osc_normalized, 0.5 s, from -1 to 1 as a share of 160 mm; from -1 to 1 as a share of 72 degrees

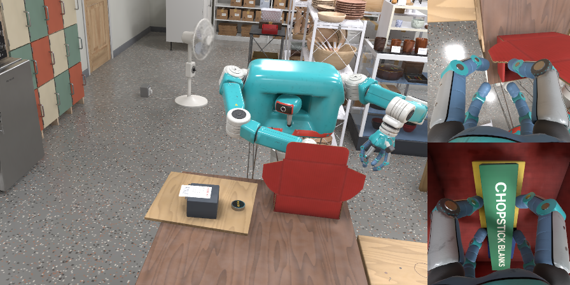R 461 32 28, 0 0 -100, -66 75 0, 62, tips 0 -35 123, 36 0 123, 0 40 123, -35 0 123. L 552 235 252, -1 -26 -97, 65 -73 18, 38, tips 0 26 123, 26 0 123, 0 -26 123, -26 0 123. Base. Camera 1861 -228 940, -89 -6 -45, -8 100 4

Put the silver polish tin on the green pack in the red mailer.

[-0.043, -0.078, 0.359, 0.000, 0.000, 0.000, -0.06, 0.000, -0.033, 0.000, 0.030, 0.000, 0.000, 0.000, -0.008, 0.003, -0.036, 0.000, 0.000, 0.000, 0.000, 0.000, 0.000, 0.000, 0.000, 0.40, 0.000, 0.000, 0.000, 0.000, 0.000, 0.000, 0.000, 0.000, 0.000, 0.000, 0.000, 0.000, 0.000, 0.000, 0.000]
